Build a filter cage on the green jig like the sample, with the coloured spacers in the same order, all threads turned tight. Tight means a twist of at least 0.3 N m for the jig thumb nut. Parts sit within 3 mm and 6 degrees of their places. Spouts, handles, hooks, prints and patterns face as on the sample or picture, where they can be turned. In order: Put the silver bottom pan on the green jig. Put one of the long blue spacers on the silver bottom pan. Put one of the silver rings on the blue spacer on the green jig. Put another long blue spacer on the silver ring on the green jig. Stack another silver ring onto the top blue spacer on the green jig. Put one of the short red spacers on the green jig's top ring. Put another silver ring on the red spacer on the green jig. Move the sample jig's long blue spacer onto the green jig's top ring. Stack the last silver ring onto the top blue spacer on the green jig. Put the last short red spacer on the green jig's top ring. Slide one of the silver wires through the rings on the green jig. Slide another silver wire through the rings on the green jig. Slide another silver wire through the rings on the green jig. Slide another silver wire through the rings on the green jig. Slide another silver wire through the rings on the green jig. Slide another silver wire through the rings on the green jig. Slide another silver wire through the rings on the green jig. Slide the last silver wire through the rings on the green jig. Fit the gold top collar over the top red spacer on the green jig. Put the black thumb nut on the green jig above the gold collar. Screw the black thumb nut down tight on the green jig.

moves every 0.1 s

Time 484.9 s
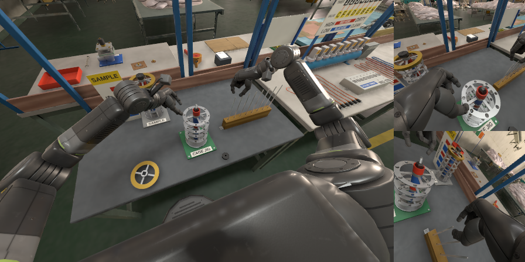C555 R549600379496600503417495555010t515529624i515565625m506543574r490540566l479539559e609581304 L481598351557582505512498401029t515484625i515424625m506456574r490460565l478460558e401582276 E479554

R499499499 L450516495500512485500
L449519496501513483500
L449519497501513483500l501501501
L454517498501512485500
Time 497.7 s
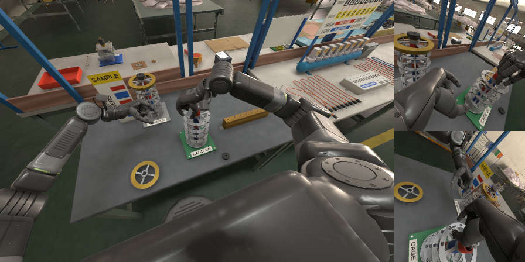C555 R491601345495600502406495533013t515527624i515568625m506543571r490540563l479540555e589578323 L452609349581558487484500401029t515484625i515424625m506456574r490460566l479461560e389591256 E479554

R514465507500505500500i500498500m500500502r500500503l500500502
R522461511500507500500m500500502r500500502l500500502
R532463516500509500500
R540470520500511500500m500500502l500500502
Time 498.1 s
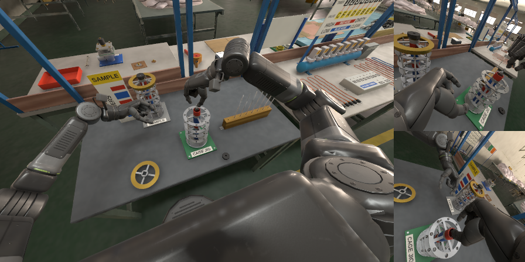C555 R501587350495600502410495542011t515528624i515566625m506543573r490540565l478540557e594571323 L452609349581558487484500401029t515484625i515424625m506456574r490460566l479461560e389591256 E479554

R547481524500511500500
R550490526500510500500m500500501l500500501
R553496528500509500500l501499501
R553498528500509500500
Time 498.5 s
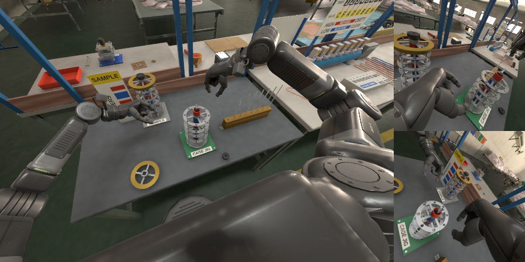C555 R521583361495600503416494554011t515528624i515566625m506543574r490540566l479540559e606565315 L452609349581558487485500401029t515484625i515424625m506456574r490460566l479461560e389591256 E479554

R554499528500510500500l500499501
R553499528500510499500
R553500528500510499500
R550503526501509500500
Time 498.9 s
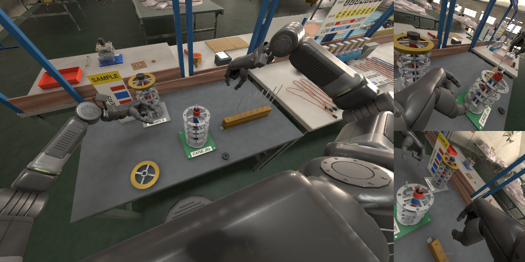C555 R542584373496600503424495565011t515528624i515566625m506543574r491540566l478539560e615560306 L452609349581558487484500401029t515484625i515424625m506456574r490460566l479461560e389591256 E479554

R546512524501509500500
R540522520500508500500
R530530515500507499500
R522533511500506499500
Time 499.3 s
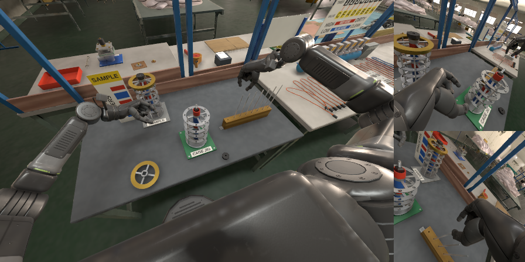C555 R556593380496600504431495573011t515528624i515566625m506543574r491540566l478539560e620557300 L452609349581558487484500401029t515484625i515424625m506456574r490460566l479461560e389591256 E479554

R513528507501505499500
R508518504
R503508500
R501502499500500500500
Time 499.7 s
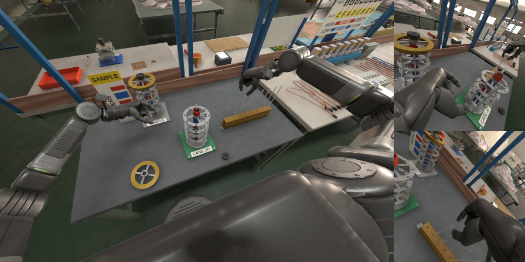C555 R560600382497600504434495575011t515528624i515566625m506543574r491540566l478539560e621557298 L452609349581558487484500401029t515484625i515424625m506456574r490460566l479461560e389591256 E479554

hold
hold
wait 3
R498498499
R497498499
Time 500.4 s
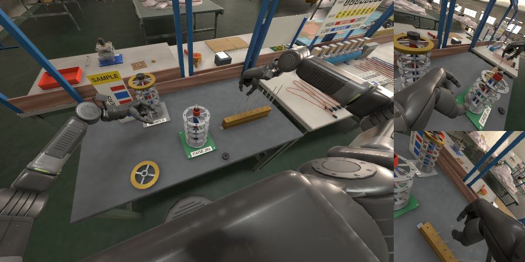C555 R559600382497600504434495575011t515528624i515566625m506543574r491540566l478539560e621558299 L452609349581558487484500401029t515484625i515424625m506456574r490460566l479461560e389591256 E479554

hold
hold
hold
R500505500t500504500i500496500
R499513502
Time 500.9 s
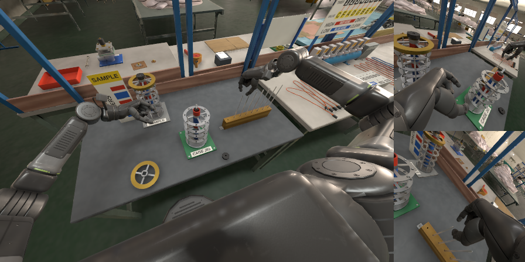C555 R559602383497600504434495575009t515530624i515564625m506543574r491540566l478539560e621558299 L452609349581558487484500401029t515484625i515424625m506456574r490460566l479461560e389591256 E479554

R499517501500501500500i500495500
R499516500t500503500i501495500e500500500
R499511499t500503500i501495500
R499506499i501495500
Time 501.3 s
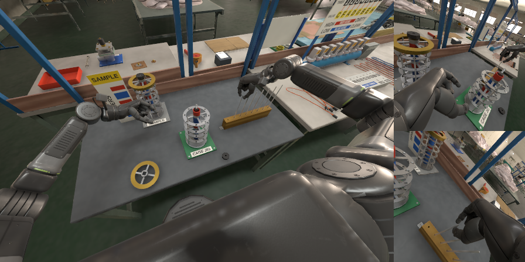C555 R559608383497600504435495575002t515534624i516558626m506543574r491540566l478539560e620559299 L452609349581558487484500401029t515484625i515424625m506456574r490460566l479461560e389591256 E479554

R500502499t500503500i500495500
Rt500503500i500495500
R499499498t499503500i500495500
R499499498t500504500
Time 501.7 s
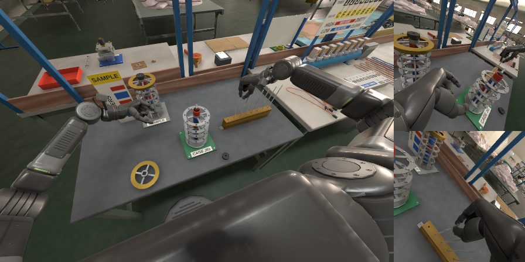C555 R559608383497600504435495575000t515536624i516554626m506543574r491540566l478539560e620559299 L452609349581558487484500401029t515484625i515424625m506456574r490460566l479461560e389591256 E479554

Rt500502499i501496498
Rt501505498i501494497m500500497r500501498l501500498
Rr500500497
Rt501507498i501494498m500500497l501500497
Ri501494499m500500497r499500497
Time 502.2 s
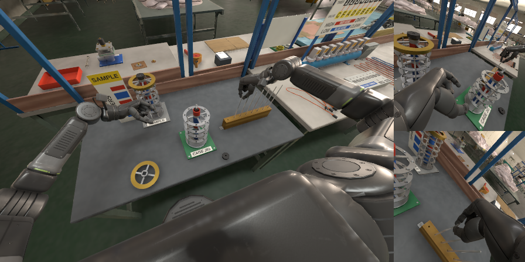C555 R559608383497600504435495575000t515537624i516553625m506543571r491540563l479539558e620559299 L452609349581558487484500401029t515484625i515424625m506456574r490460566l479461560e389591256 E479554

R499497499m500500497r499500497l500500498
R499495499
R499492499i501493498m500500497r500501498l500501498
R499488499
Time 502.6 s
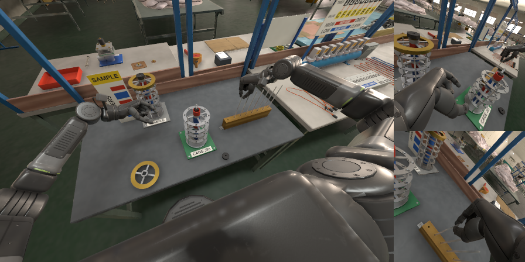C555 R559608383497600504435495575000t515537624i517553626m506543568r490540561l479539556e620559299 L452609349581558487484500401029t515484625i515424625m506456574r490460566l479461560e389591256 E479554

R498482499
R498476500
R497469500
R496465499
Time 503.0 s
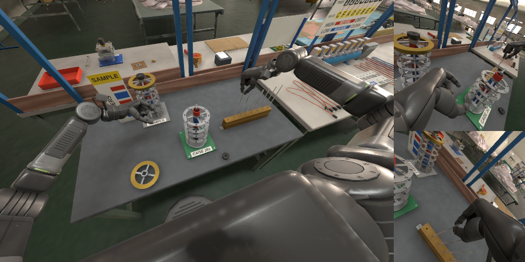C555 R558599383497600504435495575000t515537624i517552626m506543566r490541560l479540554e620558300 L452609349581558487484500401029t515484625i515424625m506456574r490460566l479461560e389591256 E479554

R493460499500499500500
R490457498
R486455497500498500500
R482455496500498500500
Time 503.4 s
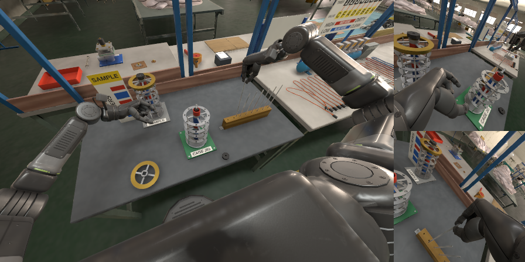C555 R555583383496600504434495575000t515537624i517552626m506543566r490541560l479540554e617558304 L452609349581558487484500401029t515484625i515424625m506456574r490460566l479461560e389591256 E479554

R476456496500497500500
R471457495500497500500
R465458494500496500500
R462459492500496500500
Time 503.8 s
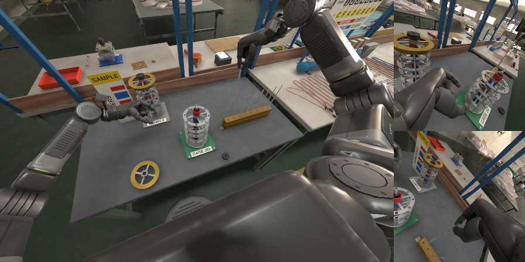C555 R544567382496600504430494572000t515537624i517552626m506543566r490541560l479540554e609558314 L452609349581558487484500401029t515484625i515424625m506456574r490460566l479461560e389591256 E479554

R459460492500496500500
R457460491500495500500e466486529
R455461491500495500500
R455462490500495500500
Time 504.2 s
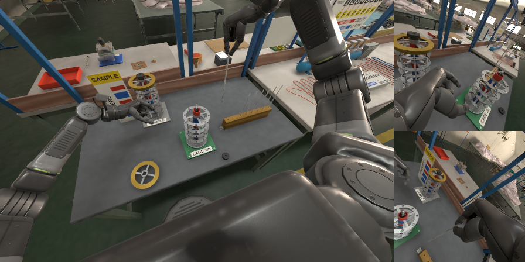C555 R528552379496600503426495567000t515537624i517552626m506543566r490541560l479540554e596554325 L452609349581558487484500401029t515484625i515424625m506456574r490460566l479461560e389591256 E479554

R455465489500495500500
R455467488500495500500
R456471487501496500500t502506499i501494498m500501500r500501499l500500499
R456475485501496500500
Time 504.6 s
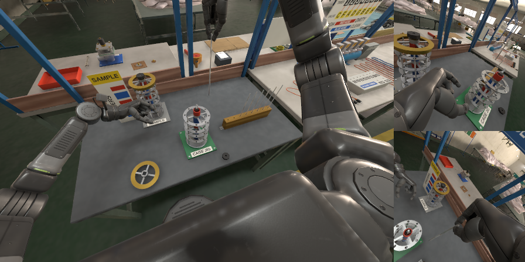C555 R511539375496600503422495562000t515537624i517552626m506543566r490541560l479540554e581546333 L452609349581558487484500401029t515484625i515424625m506456574r490460566l479461560e389591256 E479554

R459481482500496500500
R461485479500496500500
R466491477500497500500
R470496476500497501500
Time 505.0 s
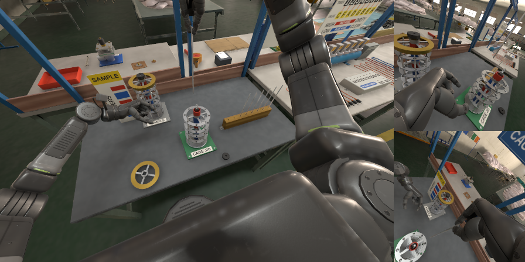C555 R495533368496600503419495558000t516537625i517552626m506544566r490542559l478540553e569542337 L452609349581558487484500401029t515484625i515424625m506456574r490460566l479461560e389591256 E479554

R476503476500498501500
R482508477e496503501
R488514479500499500500
R493517481500499500500
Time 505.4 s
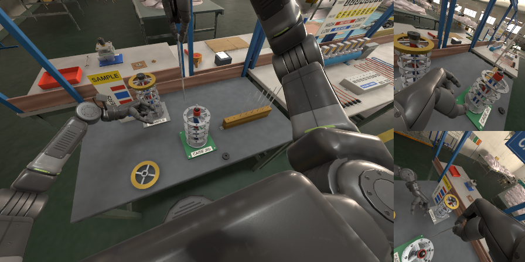C555 R487536359495600503418494557000t516537625i517552626m506544566r490542559l478540553e567542337 L452609349581558487484500401029t515484625i515424625m506456574r490460566l479461560e389591256 E479554

R497521485500499500500
R499522489
R501521493
R502519495
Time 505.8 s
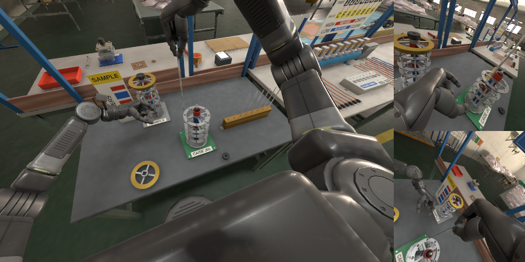C555 R486545355495600503417494556000t516537625i517552626m506544566r490542559l478540553e569548337 L452609349581558487484500401029t515484625i515424625m506456574r490460566l479461560e389591256 E479554

R501515497
R500511498
R500506499
R501503499
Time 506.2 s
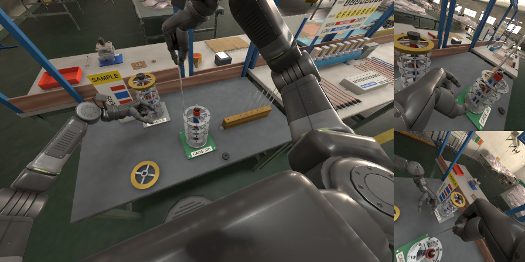C555 R486550354495600503417494556000t516537625i517552626m506544566r490542559l478540553e570551337 L452609349581558487485500401029t515484625i515424625m506456574r490460566l479461560e389591256 E479554

hold
hold
hold
hold
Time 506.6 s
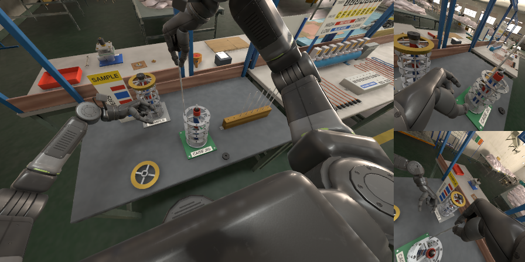C555 R487551354495600503417494556000t516537625i517552626m506544566r490542559l478540553e571552336 L452609349581558487484500401029t515484625i515424625m506456574r490460566l479461560e389591256 E479554

hold
R501499499
hold
hold
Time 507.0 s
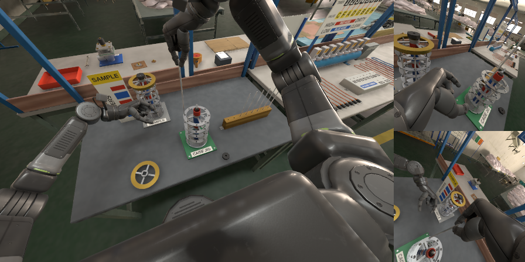C555 R487551355495600503417494556000t516537625i517552626m506544566r490542559l478540553e571552336 L452609349581558487484500401029t515484625i515424625m506456574r490460566l479461560e389591256 E479554

hold
hold
hold
hold
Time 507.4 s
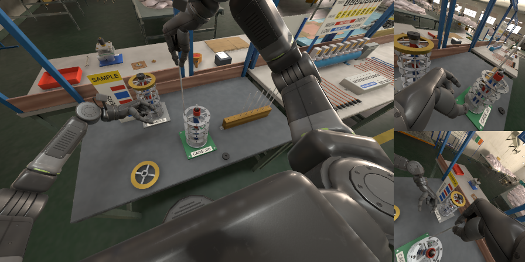C555 R487551355495600503417494556000t516537625i517552626m506544566r490542559l478540553e571552336 L452609349581558487484500401029t515484625i515424625m506456574r490460566l479461560e389591256 E479554

R500501499
R500502499
R500503500
R500503500
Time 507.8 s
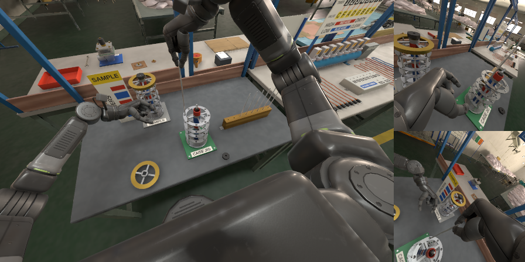C555 R487552355495600503417494556000t516537625i517552626m506544566r490542559l478540553e571552336 L452609349581558487484500401029t515484625i515424625m506456574r490460566l479461560e389591256 E479554

R500504499
R500504499
hold
hold
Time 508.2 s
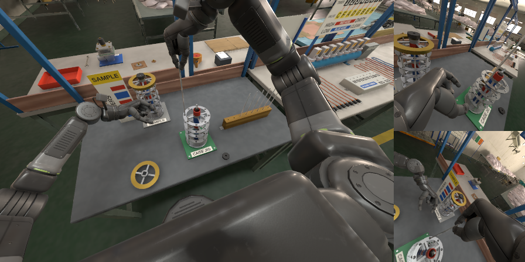C555 R487553355495600503417494556000t516537625i517552626m506544566r490542559l478540553e572553336 L452609349581558487484500401029t515484625i515424625m506456574r490460566l479461560e389591256 E479554

hold
R501503498
R501508498
R501516498
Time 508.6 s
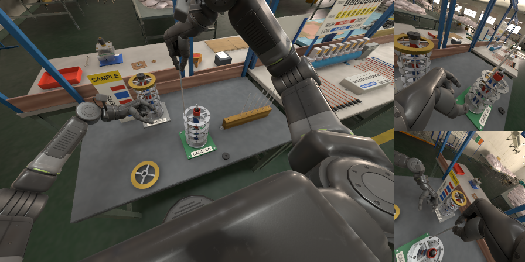C555 R487554355495600503417494556000t516537625i517552626m506544566r490542559l478540553e572554336 L452609349581558487484500401029t515484625i515424625m506456574r490460566l479461560e389591256 E479554

R501523498
R501530498
R501535498
R500537498
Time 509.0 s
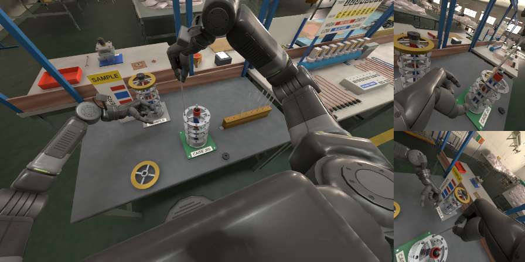C555 R487566354495600503417495556000t516537625i517552626m506544566r490542559l478540553e576561334 L452609349581558487484500401029t515484625i515424625m506456574r490460566l479461560e389591256 E479554

R500538499
R500538499
R500538499
R501537499
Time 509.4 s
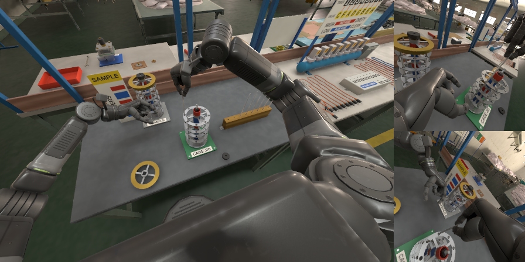C555 R487582354495600503417495556000t516537625i517552626m506544566r490542559l478540553e579569331 L452609349581558487484500401029t515484625i515424625m506456574r490460566l479461560e389591256 E479554

R501537499
R500538498
R500537499
R500532499
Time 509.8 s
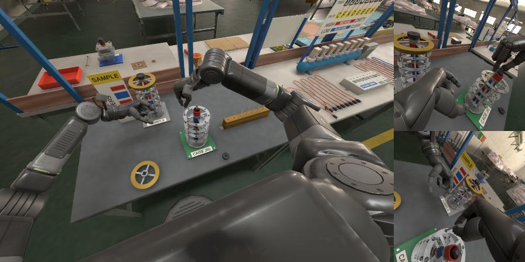C555 R487597354495600503417495556000t516537625i517552626m506544566r490542559l478540553e582576327 L452609349581558487484500401029t515484625i515424625m506456574r490460566l479461560e389591256 E479554

R500527499
R500517499t502507498i501495499
R501510499
hold
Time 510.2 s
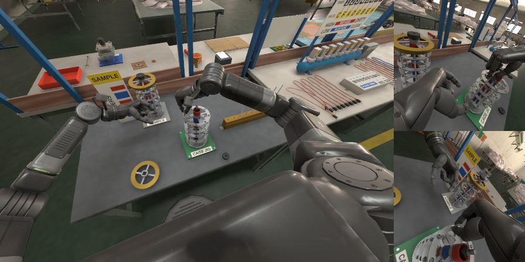C555 R487605354495600503417494556000t516537625i517553626m506544566r490542559l478540553e584580325 L452609349581558487484500401029t515484625i515424625m506456574r490460566l479461560e389591256 E479554

hold
hold
Rt500504499i500498499
R500498499t500501500i500501500
Rt500499500
